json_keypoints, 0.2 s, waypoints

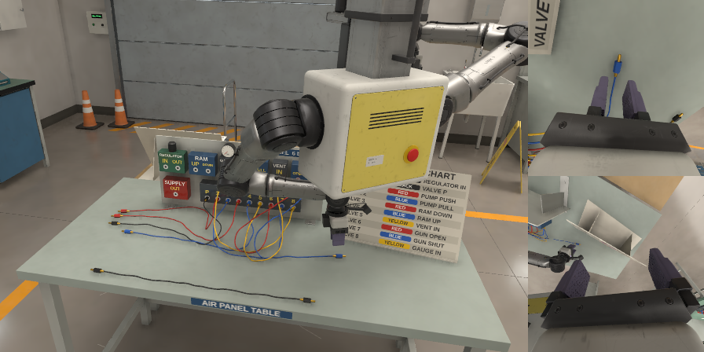R 326 -402 525, 0 0 -100, 0 -100 0, 94. L 143 -57 75, -4 -10 -99, -91 40 0, 26. Base. Camera -764 652 828, 82 -39 -43, -42 -91 3
{"right": {"points": [326.3, -402.0, 645.4, 326.3, -345.0, 525.3, 326.2, -459.0, 525.4]}, "left": {"points": [148.1, -45.1, 194.4, 122.0, -47.4, 75.1, 164.0, -66.0, 75.1]}, "base": [0.0, 0.0, 0.000]}

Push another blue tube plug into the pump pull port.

{"right": {"points": [325.8, -401.8, 645.6, 325.9, -344.8, 525.6, 325.7, -458.8, 525.6]}, "left": {"points": [148.2, -41.6, 170.7, 122.0, -44.0, 51.4, 164.0, -62.5, 51.4]}, "base": [-0.2, 0.1, 0.000]}
